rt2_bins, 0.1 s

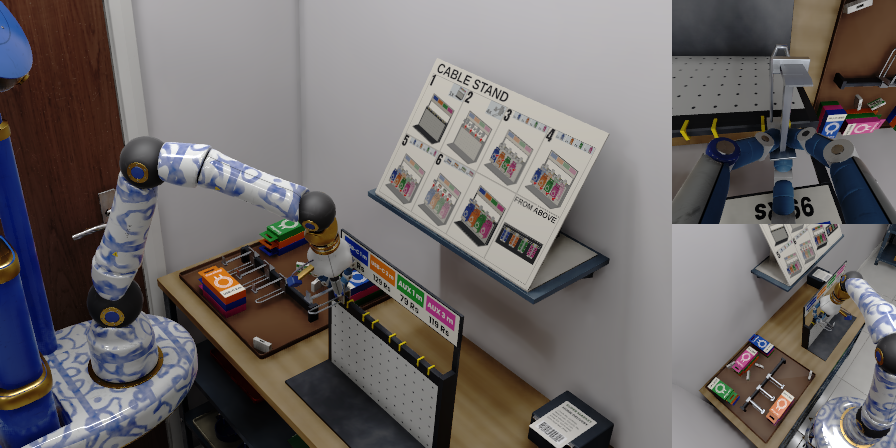R 443 -253 255, 34 16 -93, 42 85 30, 4, tips 0 -10 146, 7 4 147, -10 5 148. Base. Camera -404 -1342 1290, 51 67 -54, 79 -61 0

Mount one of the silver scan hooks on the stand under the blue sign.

0 129 127 127 128 128 128 255 128 128 128 128 128 128 128 128 128 128 128 128
